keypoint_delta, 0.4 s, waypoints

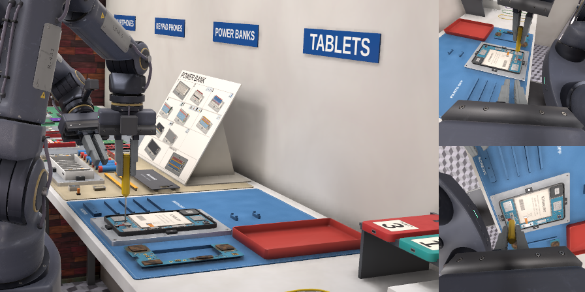R -175 319 1436, 0 100 -1, 97 0 23, 15. L -250 328 1574, 44 63 -64, -83 1 -56, 9. Base. Camera 1301, 1 18 98, 100 -4 0

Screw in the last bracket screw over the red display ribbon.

R500495499524499493477499511 L500500500496500497504500502 B500500500
